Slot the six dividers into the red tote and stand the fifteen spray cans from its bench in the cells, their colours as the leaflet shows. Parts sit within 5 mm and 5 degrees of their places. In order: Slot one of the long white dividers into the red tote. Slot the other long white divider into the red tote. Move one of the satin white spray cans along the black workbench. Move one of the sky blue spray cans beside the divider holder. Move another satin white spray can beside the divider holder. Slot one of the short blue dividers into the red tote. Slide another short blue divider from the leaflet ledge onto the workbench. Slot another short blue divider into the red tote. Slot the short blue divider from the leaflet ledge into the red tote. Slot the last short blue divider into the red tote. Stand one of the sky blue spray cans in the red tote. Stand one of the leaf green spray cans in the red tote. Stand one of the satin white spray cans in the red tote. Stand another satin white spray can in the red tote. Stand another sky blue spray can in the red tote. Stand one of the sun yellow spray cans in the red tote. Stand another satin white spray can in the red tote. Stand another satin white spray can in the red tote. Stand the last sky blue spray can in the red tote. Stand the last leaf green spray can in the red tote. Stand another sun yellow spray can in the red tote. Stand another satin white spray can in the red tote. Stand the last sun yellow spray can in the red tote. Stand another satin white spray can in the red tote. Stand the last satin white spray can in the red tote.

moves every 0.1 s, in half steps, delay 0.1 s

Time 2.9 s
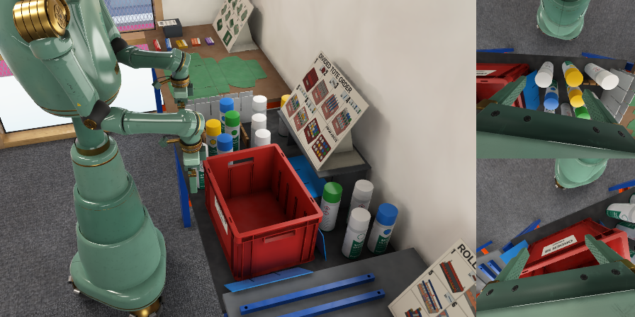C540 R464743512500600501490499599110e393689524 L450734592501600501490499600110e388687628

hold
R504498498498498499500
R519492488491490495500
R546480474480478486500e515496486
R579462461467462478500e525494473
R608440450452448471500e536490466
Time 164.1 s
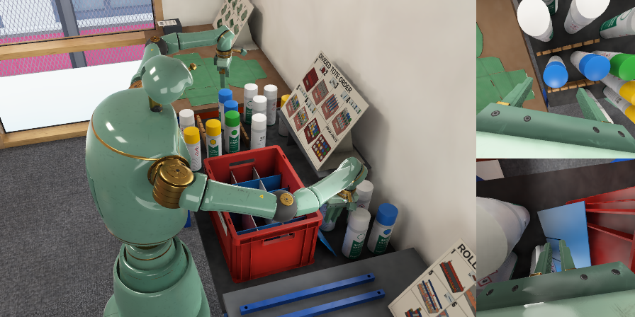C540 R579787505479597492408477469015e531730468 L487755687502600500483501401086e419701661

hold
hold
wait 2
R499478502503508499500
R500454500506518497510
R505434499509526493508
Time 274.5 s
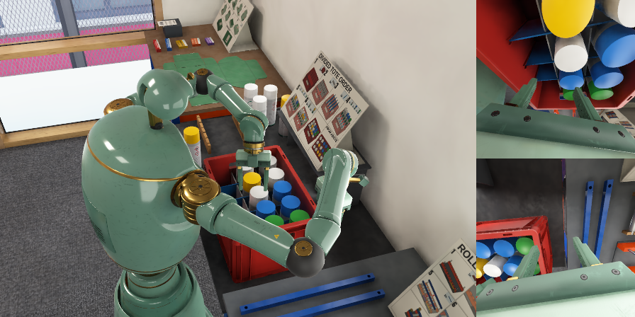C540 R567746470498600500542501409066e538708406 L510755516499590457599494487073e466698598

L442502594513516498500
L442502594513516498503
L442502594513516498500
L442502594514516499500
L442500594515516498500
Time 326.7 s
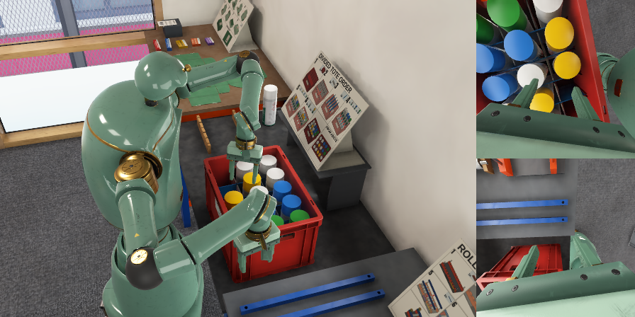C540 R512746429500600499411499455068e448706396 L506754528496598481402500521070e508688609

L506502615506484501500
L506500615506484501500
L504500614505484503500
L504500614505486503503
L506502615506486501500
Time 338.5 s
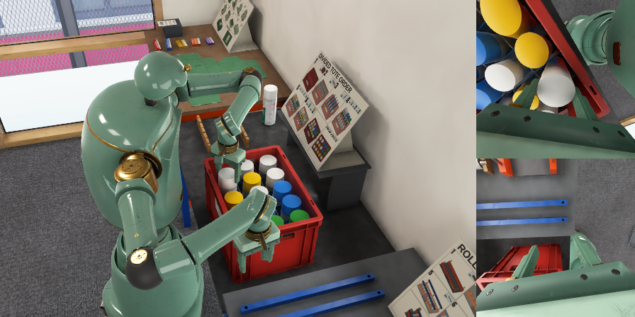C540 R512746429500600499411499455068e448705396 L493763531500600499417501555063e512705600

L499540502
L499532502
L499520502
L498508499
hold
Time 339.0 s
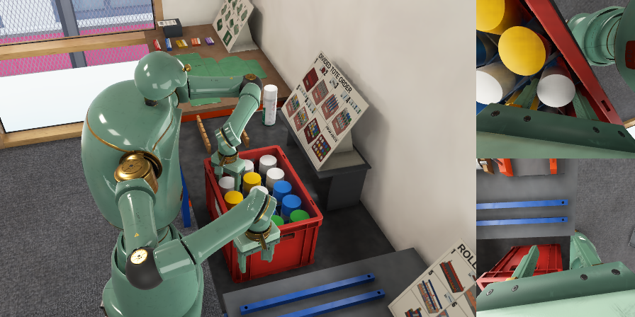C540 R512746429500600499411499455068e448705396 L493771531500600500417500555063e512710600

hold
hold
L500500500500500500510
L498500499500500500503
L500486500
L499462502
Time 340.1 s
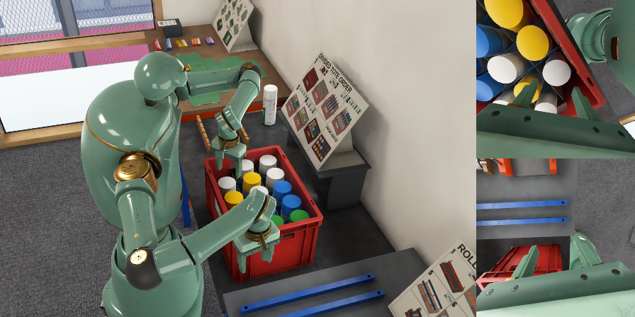C540 R512746428500600499411499455068e448705396 L495755538501600501415500552069e510699608

L529498608507488500500
L528500605508488498500
L528500605510488499500
L528500605510488499503
L530500606508488498500
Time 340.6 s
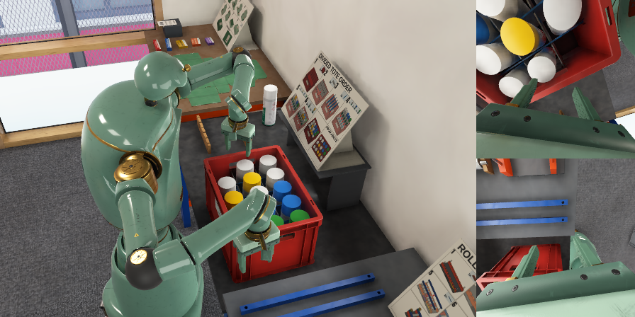C540 R512746429500600499411499455068e448706396 L502755564501600507410498543072e503698629

L530498606509488496500
L527498607511488497500
L528500605510488499500
L530500606510488499500
L530500606508488498504
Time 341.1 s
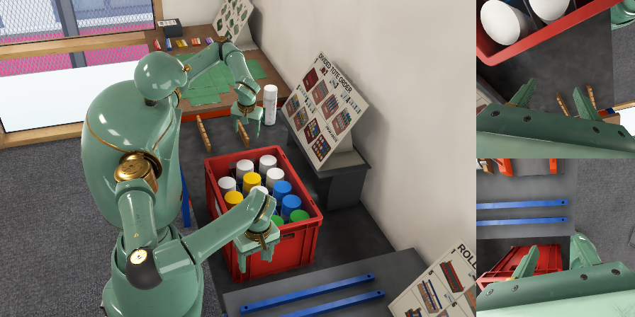C540 R512746429500600499411499455068e448706396 L512755595502599515405497532072e483696653

L530500606508488498500
L529498608511486497503
L529498608511486497500
L530500606511488497500
L530500606511488497500
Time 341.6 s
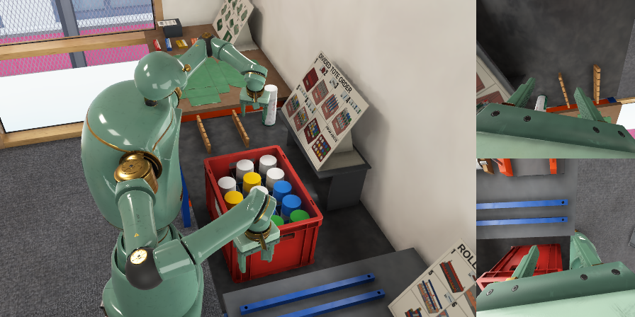C540 R512746429500600499411499455068e448706396 L519754620502598521402497521077e471697661

L530498606510488499503
L529500608508488498500
L529500608509488496500
L529498608511488497500
L530498606511488497500
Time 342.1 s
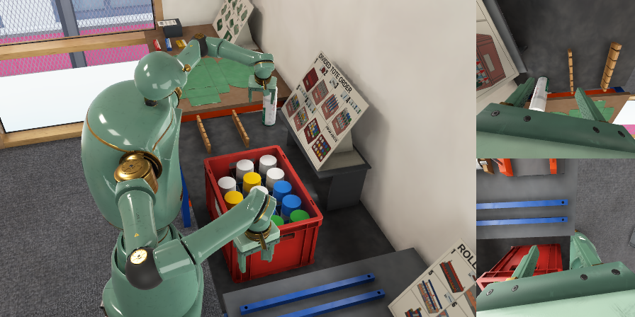C540 R512746429500600499411499455068e448706396 L528754651500596529400498509080e462700666

L530500606510488499500
L529500608510488499504
L529498608509488496500
L528498605509488496500
L528498602511488497500
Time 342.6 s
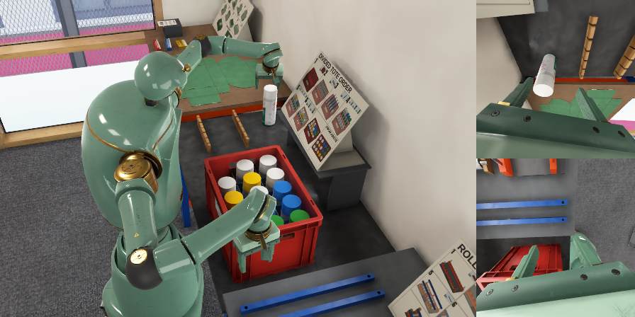C540 R512746429500600499411499455068e448706396 L536754680498594535400499497084e465700665

L525498591511490497500
L520498572508492498500
L512498547505496499503
hold
hold
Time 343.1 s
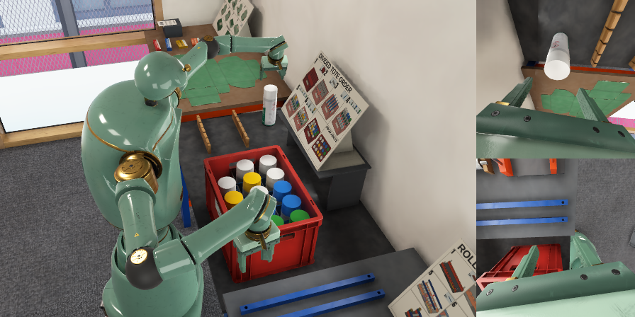C540 R512746429500600499411499455068e448706396 L540754695496592539400500491087e471700662

hold
L499500502
hold
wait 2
L500522500
L499548502
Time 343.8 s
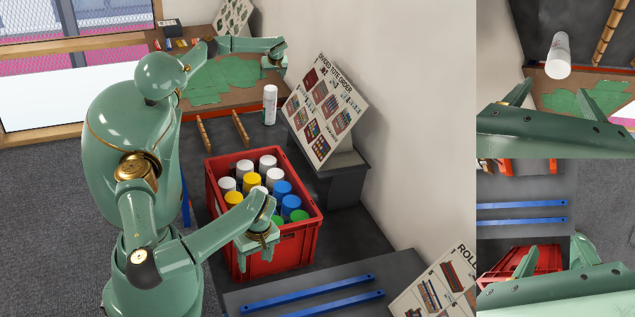C540 R512746429500600499411499455068e448705396 L540754696497592540400500491087e471701662

L500566504
L500570504
L499558502
L498538499501500498460
L498518499501500498460
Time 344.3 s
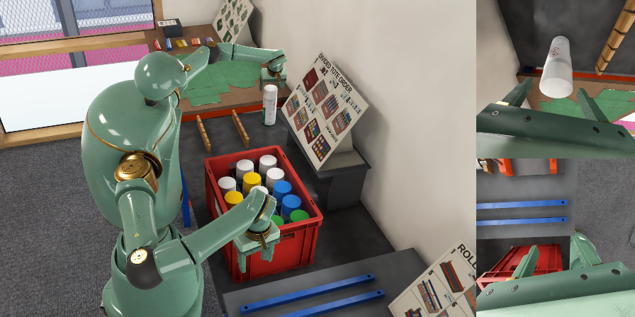C540 R512746429500600499411499455068e448706396 L540771696496591540400500491085e473707661

L500506500500500500460
L500504500499500502490
L500504500500500500490
L499504502500500500490
L499504502
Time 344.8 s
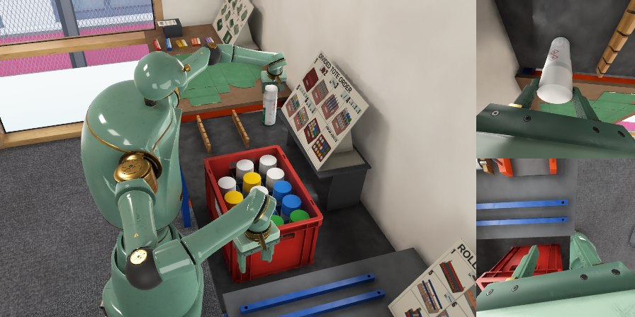C540 R512746429500600499411499455068e448706396 L540772696497591541400501491063e473707661

hold
hold
L499476502499500502500
L499446502499498502500
L500410500500494500500
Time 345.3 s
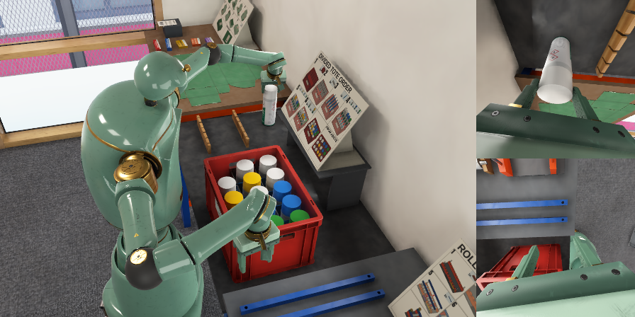C540 R512746429500600499411499455068e448706396 L540771696496591540400500491063e473707661

L496388495502490501500e503454495
L494382487502488501500e504446493
L494386478502488501500
L490392466502486501500
L485394454502484501500
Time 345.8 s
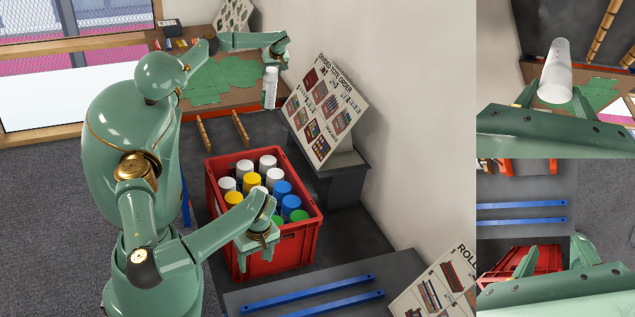C540 R512746429500600499411499455068e448705396 L539742693490591540402497481063e473693659

L480402439502484501500
L477412426501484503500
L473426416501482503500
L472436407501482503500
L470448401501484503500
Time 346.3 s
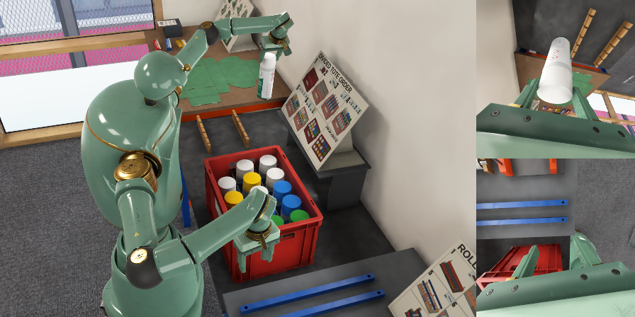C540 R512746429500600499411499455068e448705396 L534721677482591538406495468063e472682656

L468458397501484503500
L467468395501484503500
L466474392501484503500e496458475
L466482392501486503500e502462473
L465486391501486503500e506468474
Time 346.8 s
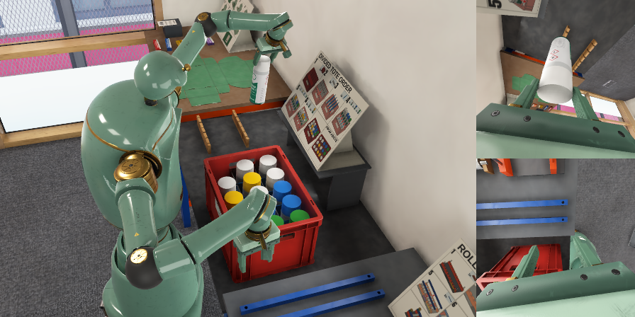C540 R512746429500600499411499455068e448705396 L524712647474590536412493453063e471669650

L465490391501486503500e512474472
L465492391498486503500e518482473
L465494391498486503500e523486472
L465494391501486503500e527486467
L465496391501486503500e531490463
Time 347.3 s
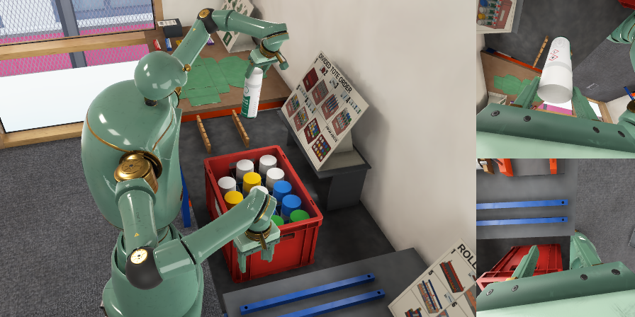C540 R512746429500600499411499455068e448705396 L515710618468590531419491442063e476665643

L466496389500486504500e533490459
L465496391500486504500e535486453
L465494391501486503500e537490450
L463494390501486503500e539494446
L465496391500486504500e541500443
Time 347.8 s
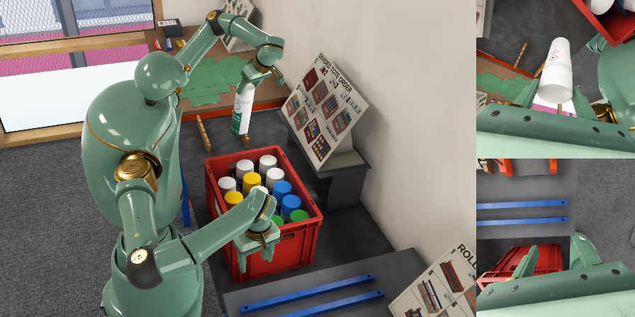C540 R512746429500600499411499455068e448705396 L506710589463589527427490433063e485663631

L465496391500486504500e545508440
L465496391501486503500e547514437
L465496394501486503500e545516431
L466496401500488504500e538516432
L474496422501490503500
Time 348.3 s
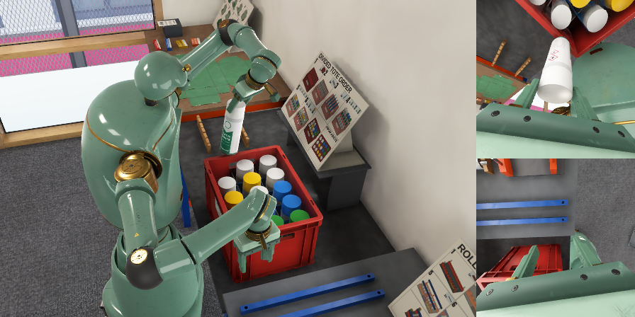C540 R512746429500600499411499455068e448705396 L499710563458588522435488425063e495666617

L482496448501494503500
L489498475
L494500494500498500500
hold
hold
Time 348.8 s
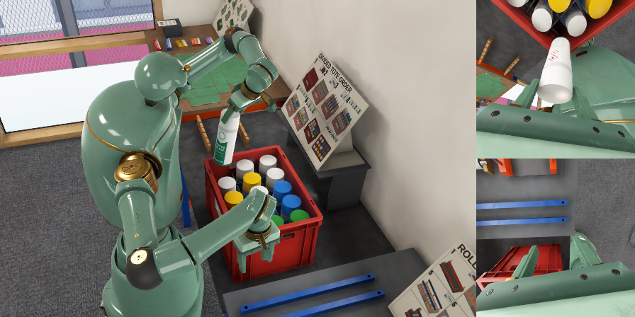C540 R512746429500600499411499455068e448706396 L494710550456587520439488422063e499668608

hold
L499516495501500503500
L498538492
L498554496502500501500
L498564499
